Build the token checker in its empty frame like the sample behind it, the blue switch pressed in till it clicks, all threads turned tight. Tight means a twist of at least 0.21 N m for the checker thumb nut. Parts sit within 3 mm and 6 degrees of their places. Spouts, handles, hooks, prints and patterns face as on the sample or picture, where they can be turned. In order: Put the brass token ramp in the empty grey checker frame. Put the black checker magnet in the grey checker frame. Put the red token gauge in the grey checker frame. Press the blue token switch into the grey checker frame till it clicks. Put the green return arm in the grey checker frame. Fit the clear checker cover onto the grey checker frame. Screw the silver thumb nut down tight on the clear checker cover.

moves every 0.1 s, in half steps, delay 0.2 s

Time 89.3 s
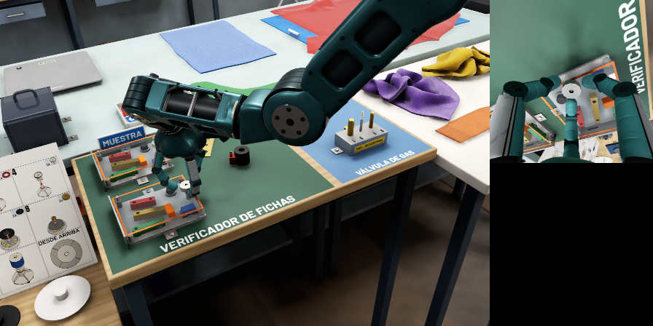C535 R459637426497600501460500408035t500474652i522513652m477513652e513573385

R501500502501384497500t500505500i496498500m504498500
R501500502501388497500i496498500
R501500502500408500500t500505500i496498500m504498500
R501500502500434500500t500505500i496498500m504498500
R500500500500466500500t500499500i498499500m504498500
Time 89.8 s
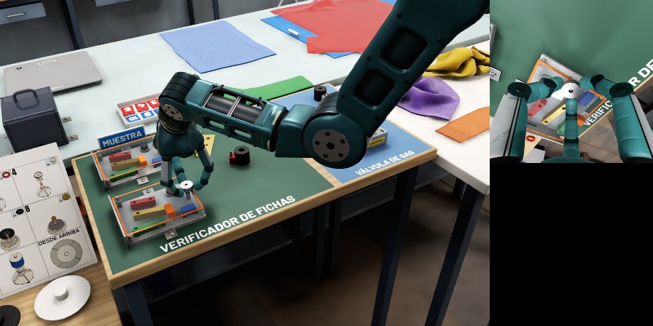C535 R459636426500600500557500418027t500479652i519511652m481511652e527581382

R500502500500488500500t500501499m501499499
Rt500506498i494496497m506496497
Rt500511496i488493494m510494495
R502500499500500500500t500512495i486492492m513492493
hold
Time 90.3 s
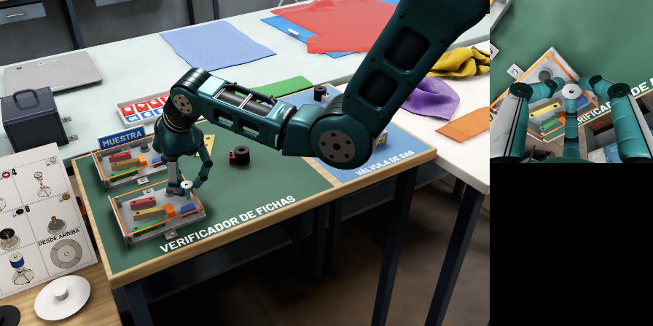C535 R459636426500600500574500432023t500480652i517510653m483510652e530582383

R502500499500514500500
R501500497500538500500i488493494
R501500497500568500500
R501500497500594500500
R501500497499612503500
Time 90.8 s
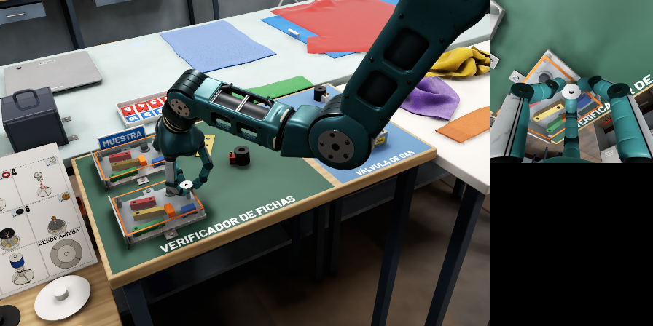C535 R459637426500600500561500421021t500481652i516509652m483510652e530582382

R501500497500618504500
R501500497500618504500
R501500497499618503500
R499500498498620504500
R499500498496618505500
